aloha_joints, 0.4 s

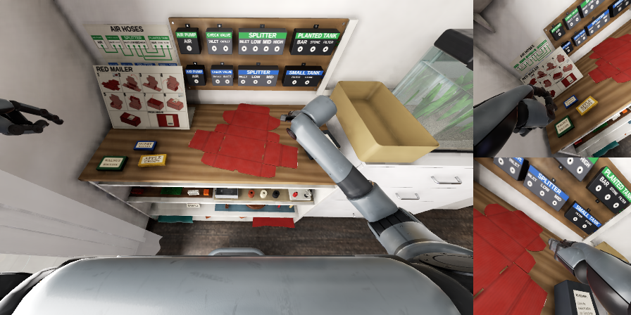R joints 19 39 -25 113 17 -84 49, 591 -235 939, 1 0 -100, 98 -19 1, 18, tips 61 97 81, 32 136 104, 6 127 120, -20 130 110. L joints -33 64 60 133 84 -87 14, 373 478 1140, 0 0 -100, -100 0 0, 0, tips 35 -77 95, 30 -110 120, 6 -40 64, -13 -38 59. Torso joints 679. Base. Head 0 55. Camera 122 0 1423, 57 0 -82, 0 -100 0
[-0.575, 1.116, 1.050, 2.328, 1.457, -1.513, 0.241, 0.00, 0.035, -0.077, 0.095, 0.030, -0.110, 0.120, 0.006, -0.040, 0.064, -0.013, -0.038, 0.059, 0.339, 0.675, -0.430, 1.979, 0.302, -1.474, 0.851, 0.19, 0.061, 0.097, 0.081, 0.032, 0.136, 0.104, 0.006, 0.127, 0.120, -0.020, 0.130, 0.110, 0.679, 0.000, 0.000, 0.000, -0.002, 0.961]

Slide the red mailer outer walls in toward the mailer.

[-0.575, 1.116, 1.050, 2.328, 1.457, -1.513, 0.241, 0.00, 0.036, -0.077, 0.095, 0.030, -0.110, 0.120, 0.006, -0.040, 0.064, -0.013, -0.038, 0.059, 0.339, 0.676, -0.430, 1.979, 0.303, -1.474, 0.851, 0.00, 0.036, 0.079, 0.094, 0.030, 0.110, 0.121, 0.006, 0.040, 0.068, -0.013, 0.037, 0.060, 0.679, 0.000, 0.000, 0.000, -0.001, 0.961]
